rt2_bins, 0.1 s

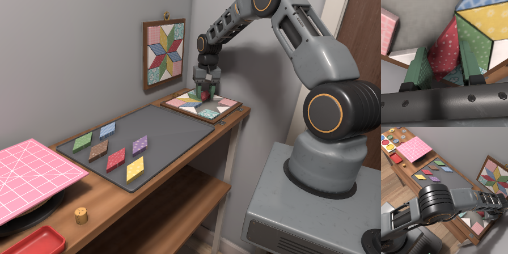R 485 -336 31, -1 0 -100, 81 59 -1, 39. Camera 140 590 409, 34 -81 -47, -90 -43 7

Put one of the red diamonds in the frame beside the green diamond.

0 128 128 128 128 128 128 108
